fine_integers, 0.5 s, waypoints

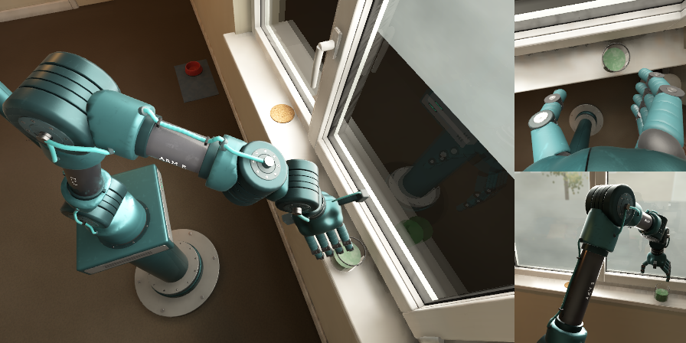R 574 -283 209, 39 -7 -92, -14 -99 2, 112, tips 0 -66 145, 35 64 147, 12 64 146, -12 64 146, -35 64 146. Camera 352 -447 851, 15 48 -86, 95 -32 -1
57398,-28303,20921,30248,-2147,6219,11192,0,-6600,14456,3455,6405,14676,1152,6411,14638,-1151,6412,14638,-3454,6411,14638

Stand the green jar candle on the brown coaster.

59703,-33417,15261,29993,-2673,7301,11197,0,-6572,14392,3454,6442,14667,1152,6443,14667,-1152,6443,14667,-3455,6443,14667
